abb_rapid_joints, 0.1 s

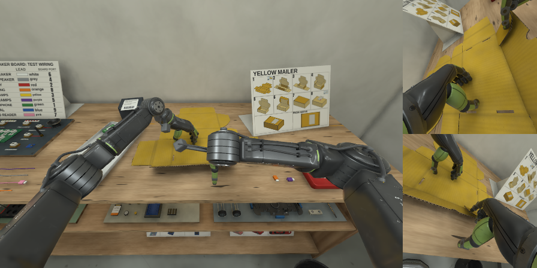R joints 79 25 -80 118 46 -106 95, 444 -51 59, 0 0 -100, 98 -20 0, 58, tips 15 -3 124, 16 96 126, 6 44 74, -10 40 66, -21 39 59. L joints 70 18 -56 58 81 -71 -38, 616 68 17, 1 0 -100, -39 92 0, 52, tips 15 -13 124, 21 -81 125, 4 -81 125, -12 -81 122, -27 -83 109. Torso joints 302. Base. Head 0 39. Camera 104 0 482, 78 0 -63, 0 -100 0
T_ROB_R: MoveAbsJ [78.9,24.7,-79.6,118.5,46.3,-106.1,95.0], vmax, fine, tool0;
T_ROB_R: g_MoveTo 57.7;
T_ROB_R: Set_thumb [14.7,-2.7,124.2];
T_ROB_R: Set_index [15.7,96.3,125.5];
T_ROB_R: Set_middle [6.2,43.7,74.5];
T_ROB_R: Set_ring [-9.8,40.2,65.9];
T_ROB_R: Set_little [-21.2,38.9,59.4];
T_ROB_L: MoveAbsJ [69.9,18.2,-56.1,57.8,80.8,-71.1,-38.3], vmax, fine, tool0;
T_ROB_L: g_MoveTo 52.2;
T_ROB_L: Set_thumb [15.2,-13.4,124.3];
T_ROB_L: Set_index [21.0,-80.6,125.2];
T_ROB_L: Set_middle [4.1,-80.6,125.1];
T_ROB_L: Set_ring [-12.4,-81.1,121.7];
T_ROB_L: Set_little [-27.2,-82.8,109.1];
Set_torso [302.1];
Set_base [0.0,0.0,0.0];
Set_head [0.1,38.9];

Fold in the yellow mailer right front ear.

T_ROB_R: MoveAbsJ [79.8,24.7,-80.3,118.2,47.4,-105.6,95.5], vmax, fine, tool0;
T_ROB_R: g_MoveTo 57.5;
T_ROB_R: Set_thumb [14.6,-2.1,124.3];
T_ROB_R: Set_index [15.6,94.6,125.7];
T_ROB_R: Set_middle [6.2,43.7,74.6];
T_ROB_R: Set_ring [-9.9,40.3,66.5];
T_ROB_R: Set_little [-21.1,38.9,60.1];
T_ROB_L: MoveAbsJ [68.7,17.9,-57.2,56.8,80.1,-71.0,-38.7], vmax, fine, tool0;
T_ROB_L: g_MoveTo 48.2;
T_ROB_L: Set_thumb [17.9,-16.0,124.7];
T_ROB_L: Set_index [21.1,-76.4,126.2];
T_ROB_L: Set_middle [4.0,-83.0,126.3];
T_ROB_L: Set_ring [-12.5,-80.9,121.7];
Set_torso [300.0];
Set_base [0.1,0.0,0.0];
Set_head [0.2,39.1];
